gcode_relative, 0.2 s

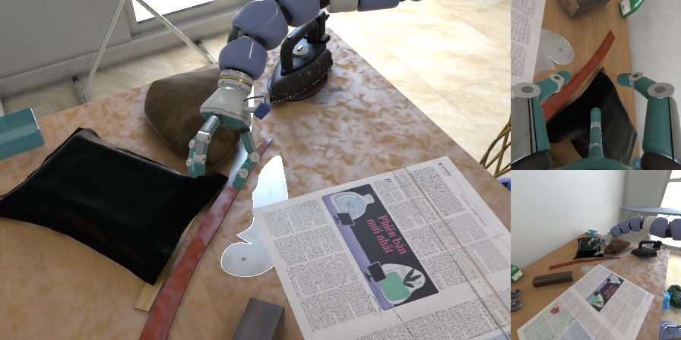R 862 -74 115, 60 57 -56, 80 -46 39, 76, tips 0 -50 147, 38 22 145, -38 22 145. Camera 1044 561 795, -27 -64 -72, -90 43 -5

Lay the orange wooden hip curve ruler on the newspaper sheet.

G91 G1 X0.3 Y0.6 Z-3.6 A-0.6 B0.2 C-0.2 S57.5
M100 (thumb) 0.0 6.8 -3.5
M100 (index) -6.2 -3.2 -8.1
M100 (middle) 7.1 -3.2 -8.1
